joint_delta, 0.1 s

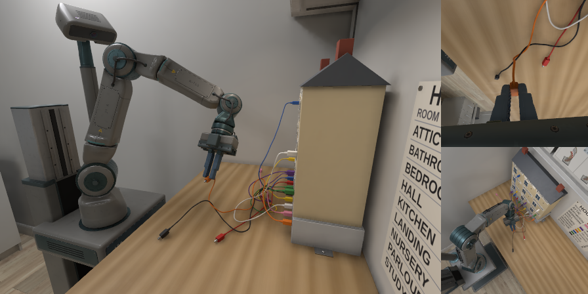R joints -39 14 -22 106 -24 79 123, 452 37 1019, -12 -54 -84, 99 -15 -5, 11. Torso joints 435. Base. Camera 680 -521 1268, -31 91 -26, 95 32 -2

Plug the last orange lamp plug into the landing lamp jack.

R488486526489453461403489 B500500500
